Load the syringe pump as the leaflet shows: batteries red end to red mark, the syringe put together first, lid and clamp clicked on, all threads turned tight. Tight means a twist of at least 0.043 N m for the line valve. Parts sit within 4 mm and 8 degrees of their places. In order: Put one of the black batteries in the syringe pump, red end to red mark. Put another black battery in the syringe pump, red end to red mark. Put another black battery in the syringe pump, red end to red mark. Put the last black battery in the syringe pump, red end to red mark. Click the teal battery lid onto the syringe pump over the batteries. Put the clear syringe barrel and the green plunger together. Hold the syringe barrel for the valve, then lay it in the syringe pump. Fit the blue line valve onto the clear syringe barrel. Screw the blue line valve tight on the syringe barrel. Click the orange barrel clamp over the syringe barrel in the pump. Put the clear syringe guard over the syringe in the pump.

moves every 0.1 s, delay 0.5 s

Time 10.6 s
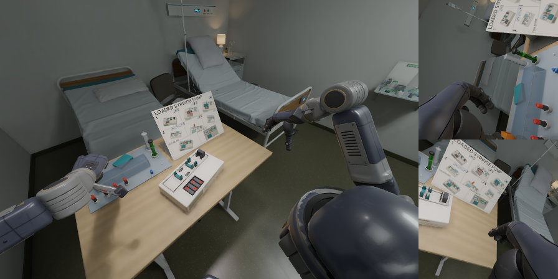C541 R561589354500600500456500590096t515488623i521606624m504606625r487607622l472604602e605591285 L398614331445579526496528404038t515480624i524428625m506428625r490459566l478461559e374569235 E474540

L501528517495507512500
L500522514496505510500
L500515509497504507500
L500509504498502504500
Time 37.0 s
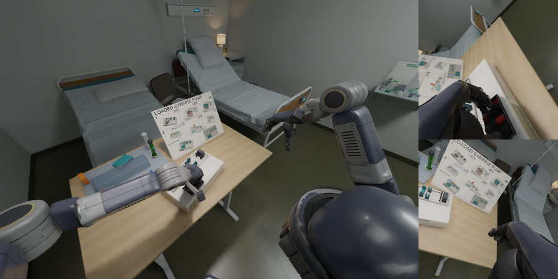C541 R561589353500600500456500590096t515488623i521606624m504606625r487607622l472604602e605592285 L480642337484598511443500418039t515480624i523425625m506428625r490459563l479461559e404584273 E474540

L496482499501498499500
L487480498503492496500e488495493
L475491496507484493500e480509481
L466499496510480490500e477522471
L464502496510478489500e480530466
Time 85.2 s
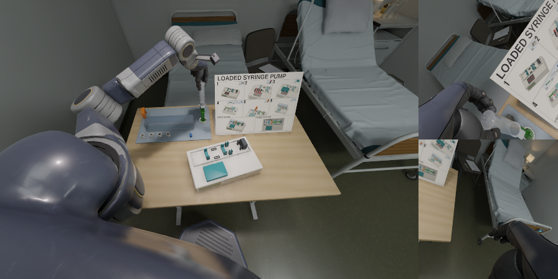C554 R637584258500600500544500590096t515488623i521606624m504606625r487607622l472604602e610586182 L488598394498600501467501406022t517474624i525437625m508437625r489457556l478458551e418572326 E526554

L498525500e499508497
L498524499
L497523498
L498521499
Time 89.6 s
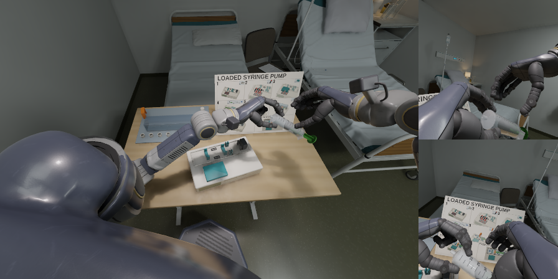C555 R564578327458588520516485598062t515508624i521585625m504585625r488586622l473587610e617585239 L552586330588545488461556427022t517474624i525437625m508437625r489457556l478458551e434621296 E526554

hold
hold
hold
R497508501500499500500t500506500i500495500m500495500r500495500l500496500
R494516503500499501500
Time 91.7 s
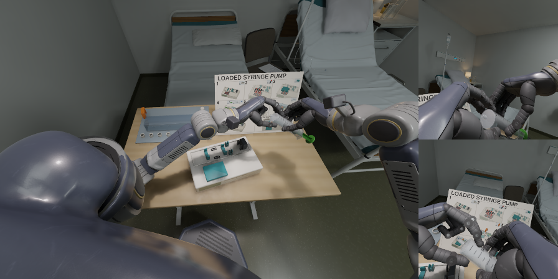C554 R560589330456588519515486598028t515523625i521567626m504566626r488565622l473569609e613592239 L552586331588545488461556427022t517474624i525437626m505437625r489457556l478458551e434621296 E526554

hold
hold
Rr501497499
hold
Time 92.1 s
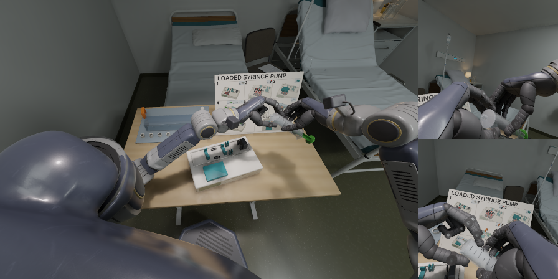C554 R560589329456588519515486598025t515525624i521566625m504565625r487563622l472564609e613592239 L552586331588545488461556427022t516474624i525437626m507437626r489457556l478458551e434621297 E526554

hold
Lt500482495i498510497m499509497
Lt500499500i500501500m500501500
Lt500501500i500499500m500499500
Lt500502500i500497500m500497500
L499500499t500503499i500497499m500496499
Lt499507499i499492499m500491499r500501502l500501501
Lt499508500i499489500m500488499r501503503l501503503
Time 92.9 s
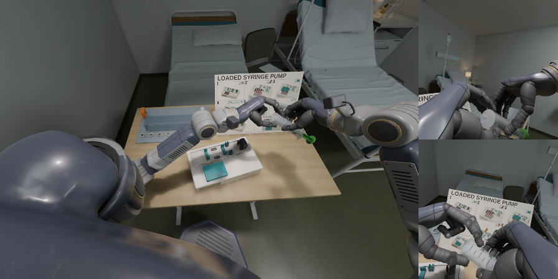C554 R560589329456588519515486598025t515525624i521565625m504565625r488563621l472562609e613592239 L552586331588545488461556427024t516475624i525436626m507436626r489457556l478458551e434621296 E526554

Lm500492500r500502506l500501504
Lt499502501i499496500m499496500r500501504l501501503
Lm499500500l500499504
Lr500500502l501501504
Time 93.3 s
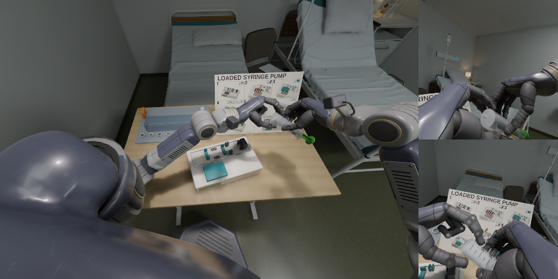C554 R560589329456588519515486598025t516525624i521566625m504565625r488563621l472562609e613592239 L551586331588545488461556427033t516479624i525431625m507431626r489457556l478458551e434621296 E526554

Lr500500502l501501504
Lr500500502
Rt500528490i500485495r500497499 Lr500500502
L494496500r500500502
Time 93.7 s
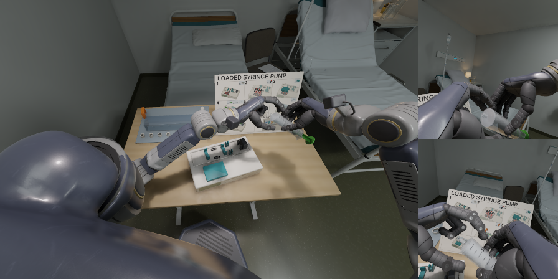C554 R560589329456588519515486598025t516525624i521566625m504565625r488563621l472562609e613592239 L551586331588545488461556427047t515484625i524423625m506422625r490460561l478460556e434621296 E526554

L484491501r500500502
L475490503501501501500
L469491504502502502500e466480506
L468499508504505504500e458470509
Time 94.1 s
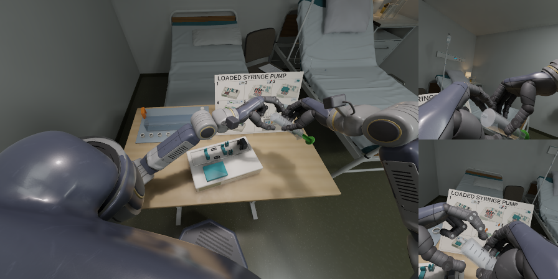C554 R560589329456588519515486598025t516525624i521566625m504565625r488563621l472562609e613592239 L551586331588545488461556427046t515484625i524423625m506423625r490460564l479461559e434621296 E526554

L471513511506509508500e464472506
L473521514508511510500e477483501
L471526515509514511500e487491498
L466530518512516513500
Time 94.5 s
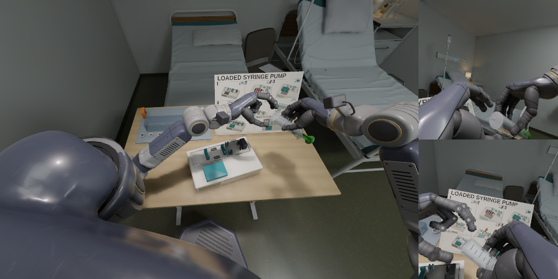C554 R560589329456588519515486598025t515526624i521566625m504565625r488564622l472562609e613592239 L542582333588546487460557428046t515484625i524423625m506423625r490460566l479461560e425617297 E526554

L462532519514518514500
L460534519514519515500
L461535519514519516500e495483517
L461536519514519516500e495480519
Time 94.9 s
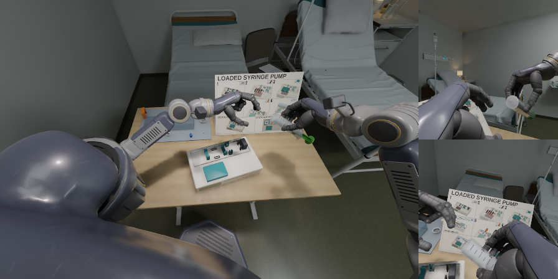C554 R560589330456588519515486598025t515526624i521566625m504565625r488564622l472562609e614593239 L527593339575562479438557446046t515484625i524423625m506423625r490460566l479461560e413609298 E526554

L461536519514519516500e497480519
L462536518514518516500e499480518
L462536518514518516500e501481518
L462536518514518516500e503482517
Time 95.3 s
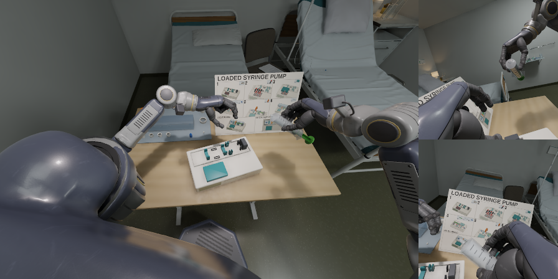C555 R560589329456588519515486598025t515526624i521566625m504565625r488564622l472562609e614592239 L509609348553582476415548477046t515484625i524423625m506423625r490460566l479461560e411604301 E526554

L462536517513518516500e504484516
L463535517513517515500e504486514
L469530514512515513500
L478521509509511510500
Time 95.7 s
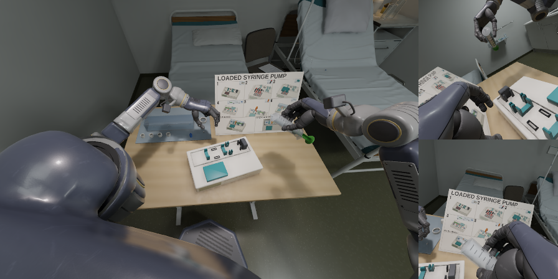C555 R560589329456588519515486598025t515526624i521566625m504565625r488564622l472562609e614592239 L491626357526595484405528510046t515484625i524423625m506423625r490460566l479461560e410596308 E526554

L487511505505506506500
L495504501
hold
hold
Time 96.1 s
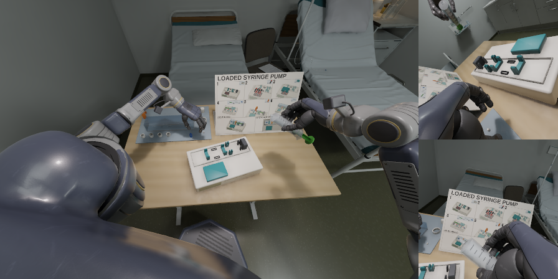C555 R560589329456588519515486598025t515526624i521566625m504565625r488564622l472562609e614592238 L477639364505600496406507534046t515484625i524423625m506423625r490460566l479461560e411590313 E526554

hold
hold
hold
L502498498
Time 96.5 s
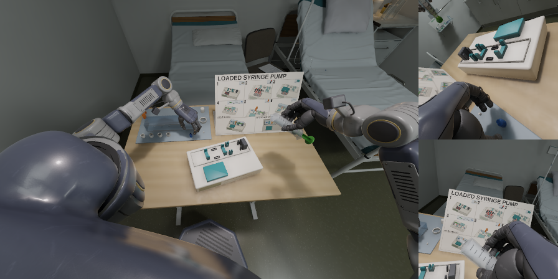C555 R560589329456588519515486598025t515526624i521566625m504565625r488564622l472562609e614592238 L473642366500600500408500539046t515484625i524423625m506423625r490460566l479461560e412590314 E526554

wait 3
L500506498t500494500i500505500m500505500
L499512498
L499515498t500494500i500505500m500505500
L500515499t500495500i500505500m500505500
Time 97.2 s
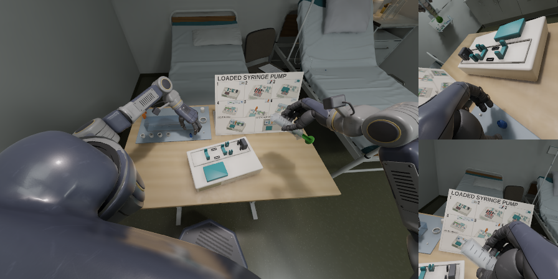C555 R560589329456588519515486598025t515526624i521566625m504565625r488564622l472562609e614592239 L474642365500600500408500539046t515484625i524423625m506423625r490460566l479461560e412590314 E526554

L501515499t500495500i500505500m500505500
L500513499t500495500i500505500m500505500
L500507498t500495500i500505500m500505500
L500502498t500494500i500505500m500505500
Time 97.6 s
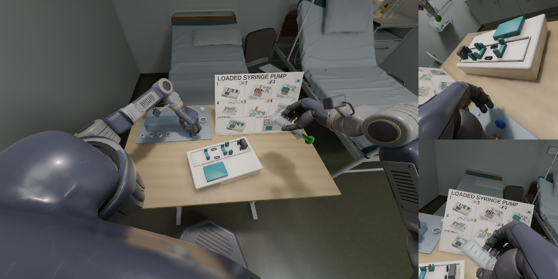C555 R560589329456588519515486598025t515526624i521566625m504565625r488564622l472562609e614592239 L473646365500600500408500539037t515479625i524427625m506427625r490460566l479461560e412592313 E526554

Lt500495500i500505500m500505500e500496503
Lt500494500i500505500m500505500
Lt500494500i500505500m500505500
Rt501527491m501492497r500497499 Lt500494500i500505500m500505500
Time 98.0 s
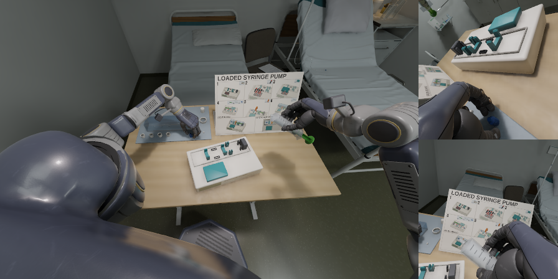C555 R560589329456588519515486598025t515526624i521566625m504565625r488564622l472562609e614592238 L473652365500600500408500539025t515473625i524433625m506433625r490460566l479461560e414594313 E526554

Lt500494500i500505500m500505500
Lt500497499i500501500m500501500
Lt500491497i499503499m500503498r500500499l500500499
Lt501484494i498506497m500506496r500500497l500500497
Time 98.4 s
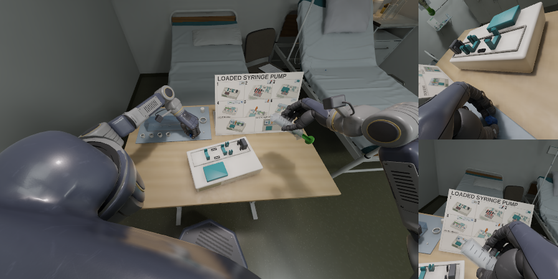C555 R560589329456588519515486598025t515526624i521566625m504565625r488564622l472562609e614592239 L473652365500600500408500539012t515466625i524439625m506440625r490460566l479461560e413593313 E526554

Lt501481492i498509496m500509495l501500497
Lr500500497
Lt501484494r500500497l501499497
L500498499
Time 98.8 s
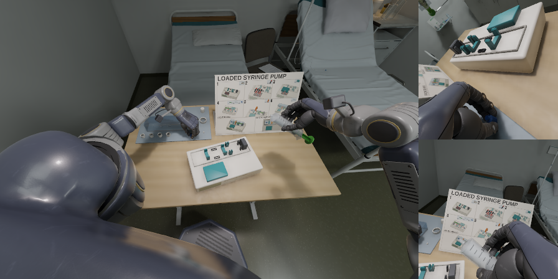C555 R560589329456588519515486598025t515525624i521565625m504565625r487564622l472562609e614592239 L473652365500600500408500539008t515464625i524442626m506442626r490460566l479461560e413593313 E526554

L500491499r500500497l500500498
L500483499r500499497l500500498
L500481499
L500485498
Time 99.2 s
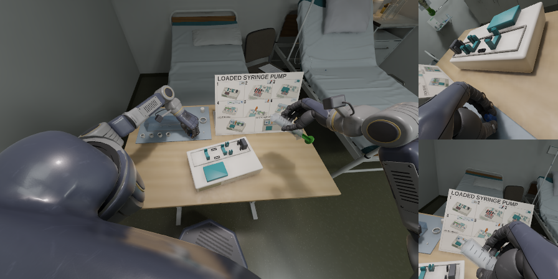C555 R560589329456588519515486598025t515525624i521565625m504565625r487564622l472562609e614592238 L473652365500600500408500539004t516462624i524442625m507442625r490460562l479461556e413593313 E526554

L500491498r500499498l500499498
hold
hold
Lr499499499l500499499
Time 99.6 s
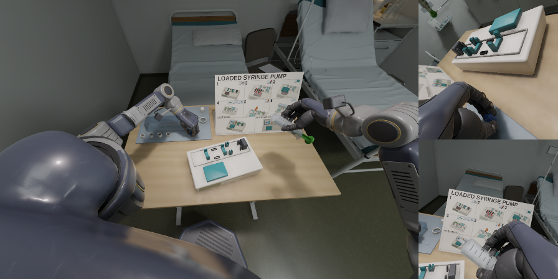C555 R560589329456588519515486598025t515525624i521565625m504565625r487564622l472562609e614592238 L473647365500600500408500539005t516462624i524442625m507442625r490459558l479460553e412592313 E526554

R499498499 L501498499499499500500
R492495499495500502500 L505492497496493501500
R483491499490499505500 L510485495493487503500
R475486500486499508500 L513480493491481504500e497493502
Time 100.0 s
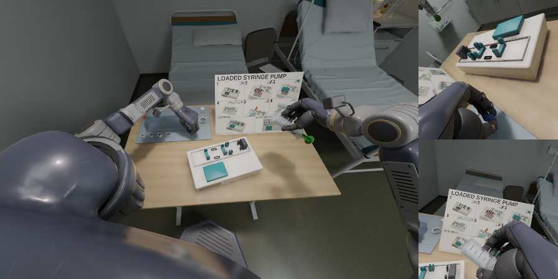C555 R560589329456588519515486598025t515525624i521565625m504565625r487564622l472562609e614592238 L473645365500600500408500539005t516462624i524442625m507442625r490458556l478459551e412591313 E526554

R473484500483499509500 L515477492489477504500e495492501
R477487499486499507500 L515475492489476503500e496492501
R483490499490499504500 L515475492488476503500e497492502
R492494498495500502500 L515475491488476504500e497490503
L516475491488476504500
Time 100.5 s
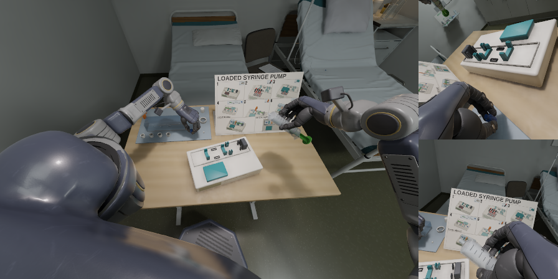C555 R553586329450586507515501599025t515525624i521565625m504565625r487564622l472562609e613587247 L477639363497599490402499522005t516462624i524442625m507442625r490458556l478458551e411589314 E526554

L516475491488476504500
L515476491488476504500
L515476491488475504500e497485504
L514476492488475504500
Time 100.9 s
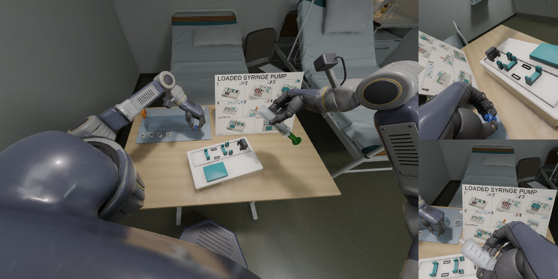C555 R546581329444583493513518598025t515525624i521565625m504565625r487564622l472562609e611580255 L483630360498597474401496491005t516462624i524442625m507442625r490458556l478458551e409585314 E526554

L514476491488476503500
L515476491488476503500
L514476490488476504500
L514476490488476504500e501478507
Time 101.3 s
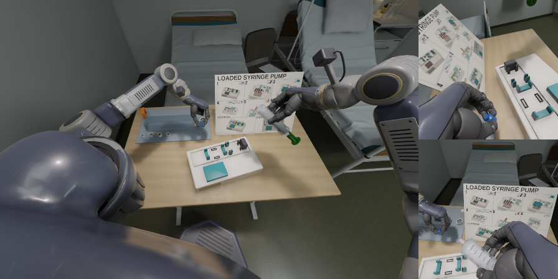C555 R546581329444582493513518598025t515525624i521565625m504565625r487564622l472562609e611580255 L490619356505591458411485458005t516462624i524442625m507443625r490458556l478458551e408580315 E526554

L514476491488476504500e503476508
L514476490488476504500e505478508
L514476490488476504500e506477508
L514476490488476504500e507476508
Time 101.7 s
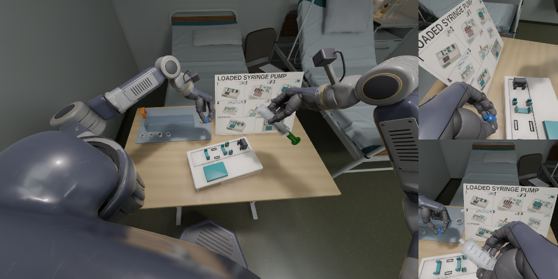C555 R546581329444582493513518598025t515525624i521565625m504565625r487564622l472562609e611580255 L497607352520582446436469430005t516462624i524442625m507443625r490458556l478458551e407574317 E526554

L514476489488476504500e507476508
L514475489488476503500e510474507
L514476489488476503500
L514476489487475504500
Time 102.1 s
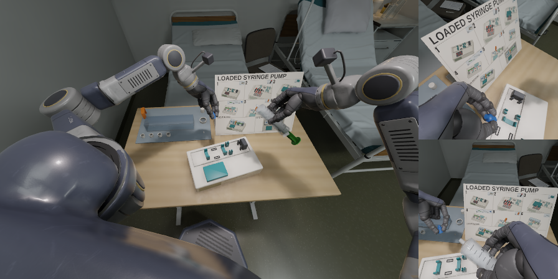C555 R546581329444582493513518598025t515525624i521565625m504565625r487564622l472562609e611580255 L503598349533574442462454420005t516462624i524442625m507443625r490458556l478458551e408563320 E526554

L514475489487476504500
L514475489488476504500e517488510
L515475489488476504500e520498513
L515477488488476504500e523501514
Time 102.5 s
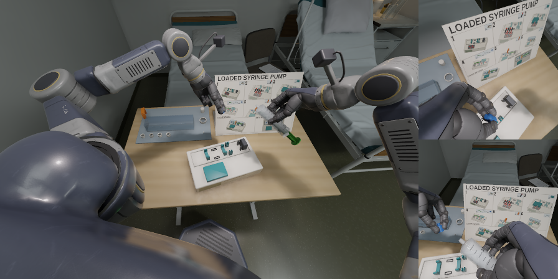C555 R546581329444582493513518598025t515525624i521565625m504565625r487564622l472562609e611580255 L510587345550566444494439421005t516462624i524442625m507443625r490458556l478458551e411552322 E526554

L517478487488476504500e528502515
L520482487489477504500e528496513
L521493488492484502500
L519502489496492501500
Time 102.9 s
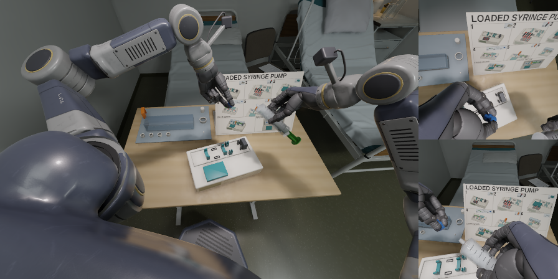C555 R546581329444582493513518598025t515525624i521565625m504565625r487564622l472562609e611580255 L516577341565560454524426437005t516462624i524442625m507443625r490458556l478458551e418546326 E526554

L511504493
hold
hold
hold
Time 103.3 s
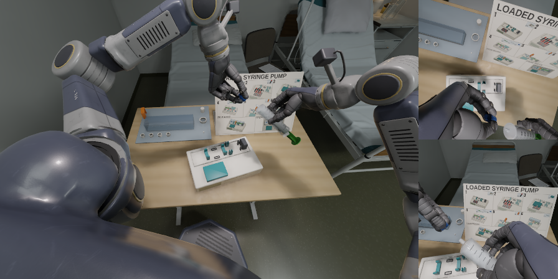C555 R546581329444582493513518598025t515525624i521565625m504565625r487564622l472562609e611580255 L525568336575558468546419463005t516462624i524442625m507443625r490458556l478458551e429544331 E526554

hold
L502501497501499501500
L505502495502498503500
L505502495
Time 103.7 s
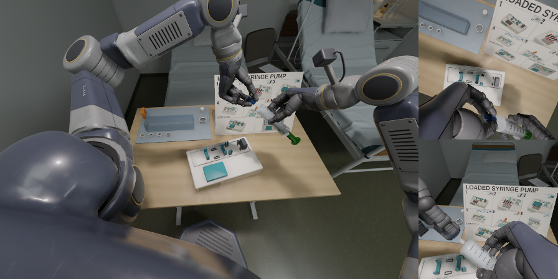C555 R546581329444582493513518598025t515525624i521565625m504565625r487564622l472562609e611580255 L529570334576558470548419466005t516462624i524442625m507443625r490458556l478458551e431544332 E526554

L505502496
L504503496
L503503497
L502501498
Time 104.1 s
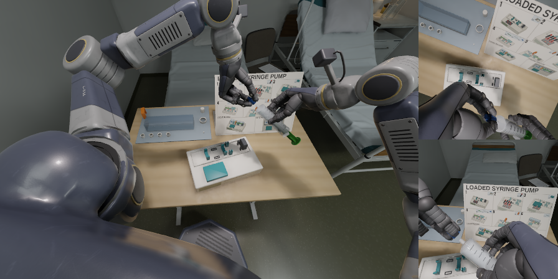C555 R546581329444582493513518598025t515525624i521565625m504565625r487564622l472562609e611580255 L529570334576559472549420466005t516462624i524442625m507443625r490458556l478458551e433543332 E526554

L501500499501500500500
L500500498506504498500
L500500498512509496500
L499500498520514493500
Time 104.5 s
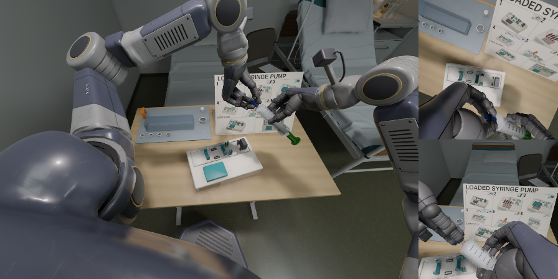C555 R546581329444582493513518598025t515525624i521565625m504565625r487564622l472562609e611580255 L532572333575560473551421466005t516462624i524442625m507443625r490458556l478458551e434543333 E526554

Ri499485495m500491496r501497499 L499500498525518491500e480507494
L499500497527520490500
L499500497528520490500
L499500498528520490500t499484494r500499500
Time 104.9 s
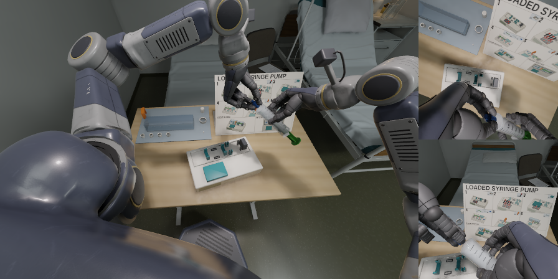C555 R546581329444582493513518598025t515525624i521566625m504565625r487564622l472562609e611580255 L532572333575560473548422459004t516462624i524443625m507443625r490458556l478458551e433543333 E526554

L499500498528520490500e477524489
L499501498527520490500
L499501498527520490500e476532484
L499501498528519490500
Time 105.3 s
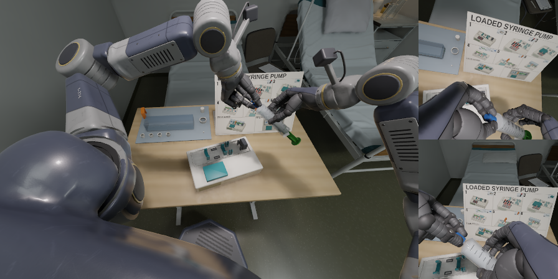C555 R546581329444582493513518598025t515525624i521565625m504565625r488564622l472562609e611580255 L532572332576560475522440423004t516462624i524443625m507443625r490458556l478458551e423548330 E526554

L500501499528519490500
L500501499527520490500e481529478
L500501498526520490500
L500500498522516492500
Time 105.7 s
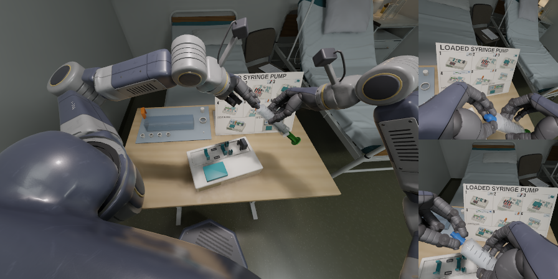C555 R546581329444582493513518598025t515525624i521565625m504565625r488564622l472562609e611580255 L532572332578559476484482403004t516462624i524443625m507443625r490457556l478458551e413561324 E526554

L500500499516511494500e490488493
Rt503527490i499485495 L500500499513509495500
L500500499512509496500e496489498
L500500500513509496500
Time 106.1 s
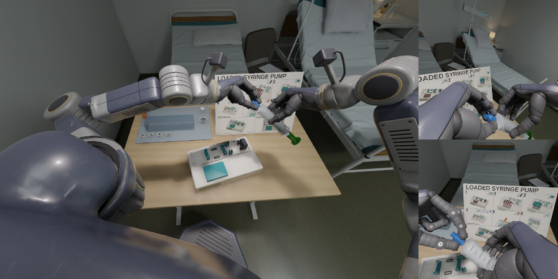C555 R546581329444582493513518598025t514525624i521565625m504565625r488564622l472562609e611580255 L531573332579557477459520411004t516462624i524443625m507443625r490457556l478458551e404573314 E526554

L500500500515510495500
L500500499516511494500
L500500498518513494500
L501500499522516493500
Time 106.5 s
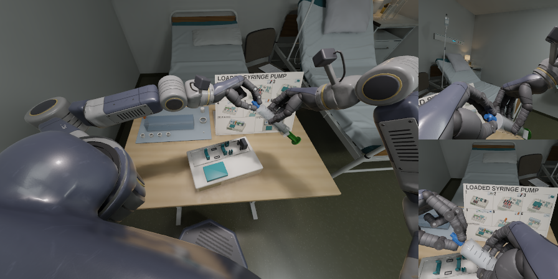C555 R546581329444582493513518598025t514525624i520565625m504565625r488564622l472562609e611580255 L531573332580555477448544427004t516462624i524443625m507443625r490457556l478458551e400568312 E526554

L501500499526519491500
L500501499528520490500
L500501499528519490500
L500500499523516492500
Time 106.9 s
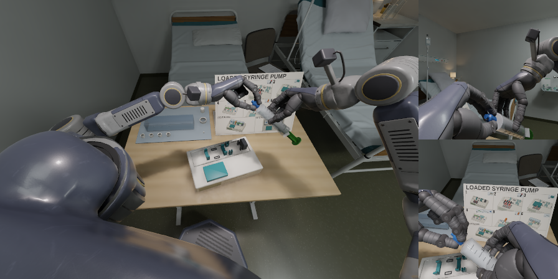C555 R546581329444582493513518598025t515525624i520565625m504565625r488564621l472562609e611580255 L531573333580554476442564450004t516462624i524443625m507443625r490457556l478458551e408593308 E526554

L500500499516512494500
L500500499509506497500
L500499498
hold
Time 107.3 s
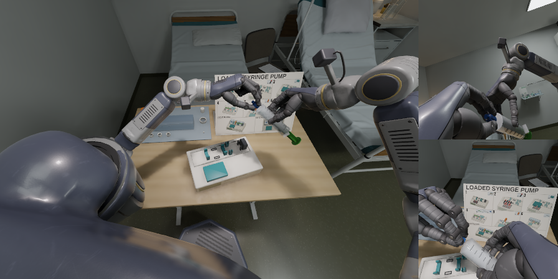C555 R546581329444582493513518598025t515525624i520565625m504565625r488564621l472562609e611580255 L531573333581553474443582491004t516462624i524443625m507443625r490457556l478458551e423608308 E526554

hold
L500500499
hold
L500501499
